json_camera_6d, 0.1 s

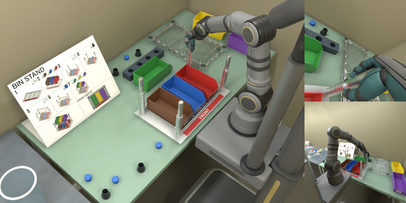R 178 -253 1548, 0 68 73, -28 -70 65, 25, tips 12 20 104, 18 58 105, 4 58 106. Base. Camera 1146, 1 -67 -74
{"arm": {"position": [0.178, -0.253, 1.548], "rotation": [-0.961, 0.203, -0.188, -0.277, -0.703, 0.655], "gripper": 0.025, "thumb": [0.012, 0.020, 0.104], "index": [0.018, 0.058, 0.105], "middle": [0.004, 0.058, 0.106]}, "base": [0.000, 0.000, 0.000]}

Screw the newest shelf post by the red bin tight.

{"arm": {"position": [0.180, -0.256, 1.549], "rotation": [-0.803, 0.438, -0.404, -0.596, -0.596, 0.539], "gripper": 0.026, "thumb": [0.012, 0.020, 0.104], "index": [0.018, 0.058, 0.105], "middle": [0.003, 0.058, 0.105]}, "base": [0.000, 0.000, 0.000]}
